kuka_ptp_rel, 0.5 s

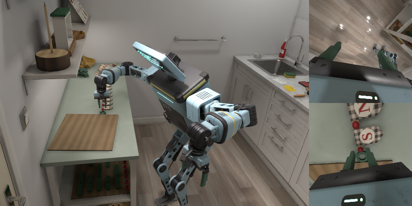R joints 91 85 -64 115 87 -91 141, 404 -458 44, -1 -1 -100, -93 37 0, 32. L joints 17 114 12 85 114 -92 0, 428 579 214, 0 0 -100, 0 -100 0, 110. Torso joints 395. Base. Camera 1034 1158 977, -50 -73 -47, -84 55 4

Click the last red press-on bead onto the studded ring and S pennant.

R: PTP_REL {A1 2.74, A2 0.67, A3 3.26, A4 1.58, A5 3.10, A6 -5.20, A7 0.97}
L: PTP_REL {A1 0.11, A2 -0.06, A3 -0.05, A4 0.03, A5 -0.04, A6 -0.03, A7 0.00}
